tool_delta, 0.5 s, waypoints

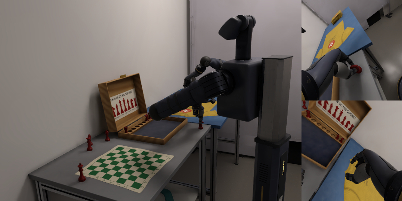R 256 386 1772, 0 100 -1, -90 0 44, 22, tips 15 21 124, 15 73 125, 6 43 74, -10 40 66, -21 39 59. L 298 558 1598, 2 100 5, -33 5 -94, 0, tips 15 -36 124, 16 -58 125, 7 -43 69, -10 -40 61, -21 -40 55. Base. Camera 608, -1 24 97, 100 4 0

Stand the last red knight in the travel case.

R500500500t500500500i500499500m500500500r500500500l500500500 L500499480500500500501t502481493i503519492m500500494r500499496l500499496 B500500500
